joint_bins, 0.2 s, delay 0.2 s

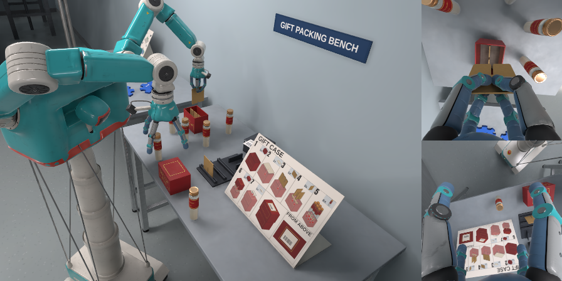R joints 124 31 -104 76 -49 79 149, 468 -37 416, 0 0 -100, 0 100 0, 126, tips 0 -73 123, 72 0 123, 0 72 123, -72 0 123. L joints 22 133 -69 113 -54 45 -90, 189 630 250, 1 0 -100, 36 -93 0, 3, tips 0 9 123, 9 0 123, 0 -8 123, -8 0 123. Torso joints 607. Base. Camera 933 -639 916, -38 74 -56, 88 48 4

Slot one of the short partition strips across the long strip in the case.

128 129 128 129 128 128 128 255 128 128 128 128 128 128 128 128 128 128 128 128 124 119 125 126 122 120 128 0 128 128 128 128 128 128 128 128 128 128 128 128 128 128 128 128
